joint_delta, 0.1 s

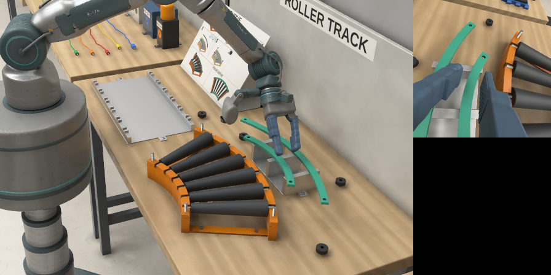R joints 36 60 77 -61 53 -57, 491 -542 967, -31 -64 -71, -90 43 0, 32. Torso joints 295. Base. Camera -552 -1433 1838, 56 64 -52, 77 -64 3

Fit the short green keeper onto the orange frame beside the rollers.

R499518491492503510500 B500500500
